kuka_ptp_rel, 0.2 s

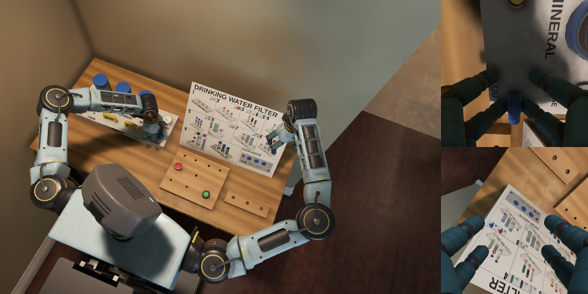R joints 115 53 -104 83 -76 98 80, 522 -313 309, 0 0 -100, -64 77 0, 60, tips 19 -38 131, 19 38 131, -19 38 131, -19 -38 131. L joints 97 36 -122 93 -84 60 55, 488 174 58, 0 -2 -100, 100 2 0, 28, tips 18 22 131, 19 -23 131, -19 -13 130, -19 13 130. Torso joints 681. Base. Camera -33 -219 1322, 41 9 -91, 36 -93 8

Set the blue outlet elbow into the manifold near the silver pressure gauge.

R: GRIP(59.7)
L: GRIP(29.4)
L: SET_index({index_x 0.0, index_y -1.1, index_z -0.1})
L: SET_middle({middle_x 0.0, middle_y -13.0, middle_z 5.0})
L: SET_ring({ring_x 0.0, ring_y 13.1, ring_z 5.0})
